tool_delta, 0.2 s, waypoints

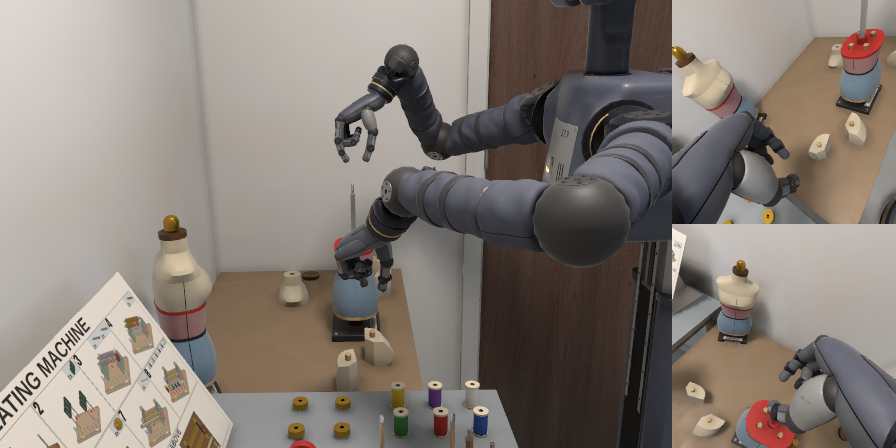R 33 261 1344, 1 96 -27, -100 1 0, 14, tips 15 26 124, 15 67 125, 6 43 74, -10 40 66, -21 39 59. L 48 417 1029, 15 97 21, 81 0 -59, 10, tips 14 -29 124, 15 -66 126, 6 -44 74, -10 -40 66, -21 -39 60. Base. Camera 680, -1 29 96, 100 3 0

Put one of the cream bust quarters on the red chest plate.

R541492513499495504501t499500500i500500500m500501499r500500500l500500500 L500500500500500500499t500500500i500500500m500500500r500500500l499500499 B500500500
